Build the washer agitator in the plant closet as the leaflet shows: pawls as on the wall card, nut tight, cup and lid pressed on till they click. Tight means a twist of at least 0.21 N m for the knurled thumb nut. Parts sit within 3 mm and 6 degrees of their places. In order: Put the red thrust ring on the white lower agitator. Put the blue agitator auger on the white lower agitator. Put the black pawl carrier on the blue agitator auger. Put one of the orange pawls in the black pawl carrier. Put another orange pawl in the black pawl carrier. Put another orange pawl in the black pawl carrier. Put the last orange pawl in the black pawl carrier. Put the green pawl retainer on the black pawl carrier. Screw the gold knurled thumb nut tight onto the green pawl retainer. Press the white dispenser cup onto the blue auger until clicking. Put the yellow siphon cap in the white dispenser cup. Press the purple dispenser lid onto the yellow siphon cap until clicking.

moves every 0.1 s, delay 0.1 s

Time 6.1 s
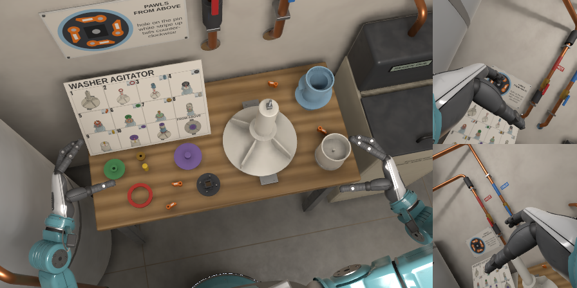C571 R579761325404508525521466592096t515488623i521606624m504606625e633702276 L432756327574516566560530426096t515512623i521394624m504394625e425793217

hold
B500497501
B501489503
B503478505
B505467507
B506457510
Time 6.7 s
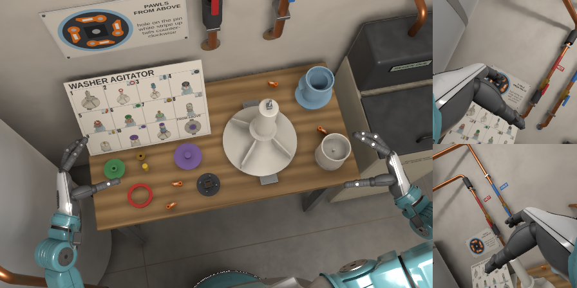C571 R583761329403508524520466592096t515488623i521606624m504606625e637702279 L436756329573516566561530426096t515512623i521394624m504394625e429793218

B507449512
B508443514
B509439514
B510437515
B510436515
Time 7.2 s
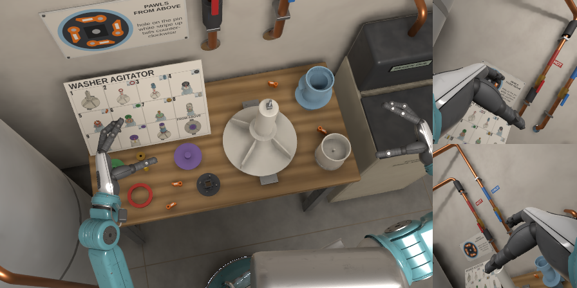C571 R602761346402508520516466593096t515488623i521606624m504606625e659702300 L455756339570516570564530429096t515512623i521394624m504394625e454793229

B509437515
B508441514
B508446513
B507452512
B506460510
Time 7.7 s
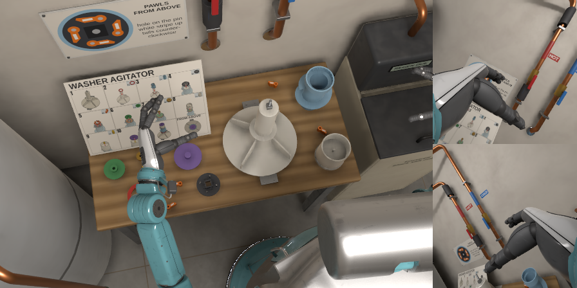C571 R626761371401508514510466594096t515488623i521606624m504606625e683702325 L480756355566517574568530433096t515512623i521394624m504394625e483793244

B504470507
B502481504
B501492502
hold
hold
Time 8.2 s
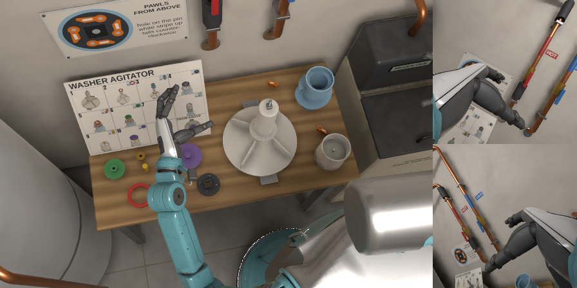C571 R634761379401508512508466594096t515488623i521606624m504606625e694702337 L487756361564517575569530434096t515512623i521394624m504394625e495793250

hold
hold
R489501505501496497500 L493506494495499504500
R475502509501492495500 L484515486489499507500
R463505515501490492500 L477529479484498506500
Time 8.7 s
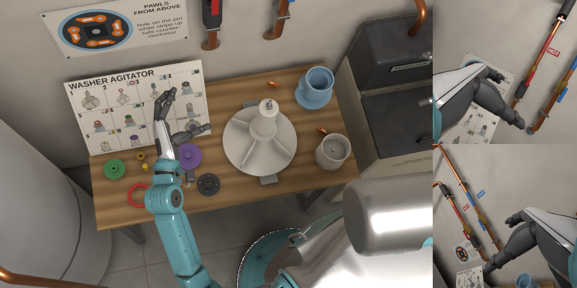C571 R630761380401511508504465594096t515488623i521606624m504606625e693702337 L485758359563522575569529433096t515512623i521394624m504394625e493793249

R456510520500489490500 L476540476482497503500
R452516524498489488500 L474545474481495502500
R451522526496491487500 L473545474481494501500
R451526526494494487500 L473539476483494499500
R453528527492496486500 L476531479485495499500
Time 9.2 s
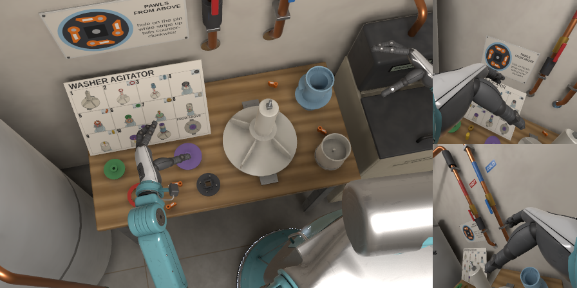C571 R606770391405529489480471594096t515488623i521606624m504606625e693712342 L471780346556549567573511432096t515512623i521394624m504394625e487789236

R456529526491500485500 L481521484489496499500
R459528525491503485500 L486513490493497499500
R468522518493504487500 L493507495496499500500
R476514513495504490500 L497502498
R483512509495504492500e490544495
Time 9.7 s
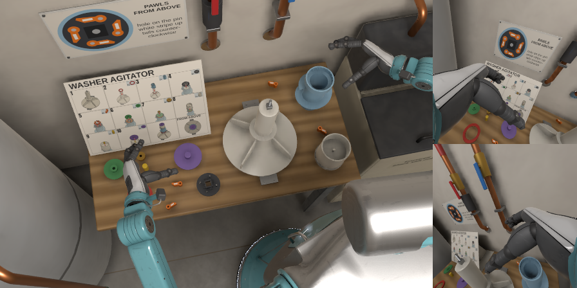C571 R587783402413546484476489596096t515488623i521606624m504606625e689736349 L463788340553557563576500435096t515512623i521394624m504394625e484787231

R486511509496505492500
R488510508496505492500
R490506506497504494500
R494502503499503497500
R498500501500501499500
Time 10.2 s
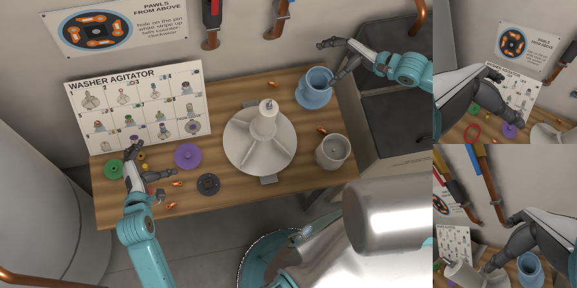C571 R580788406419557486483500598096t515488623i521606624m504606625e683755348 L463788340553558562576500435096t515512623i521394624m504394625e484786231

L501500500
hold
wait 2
R500500499
hold
hold
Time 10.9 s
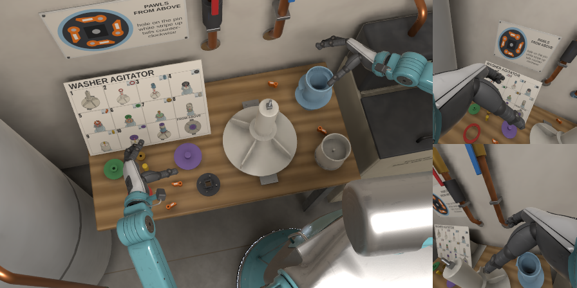C571 R579788406419557486483500599096t515488623i521606624m504606625e682756348 L463788340553558562576500435096t515512623i521394624m504394625e484786231

hold
R500502500 L500502500
R500507500e499511499 L500507500e499508500
R499515500e499521498 L500515500e497514499
R499522500e499527498 L499522500e496519498
R500526501e498528498 L499526501e497520497
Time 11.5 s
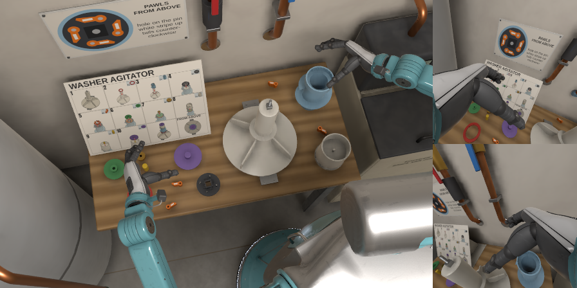C571 R579792406419557486483500599096t515488623i521606624m504606625e682760347 L463792340553558562576500435096t515512623i521394624m504394625e484789231

R500528500e498528498 L500527500500500499500e498521497
R500524500e499525499 L501524500e498520498
R500521500e500523500 L500521500e497519498
R500521500e500523500 L500522500e497520498
R500522500e499525500 L500522500e497520498
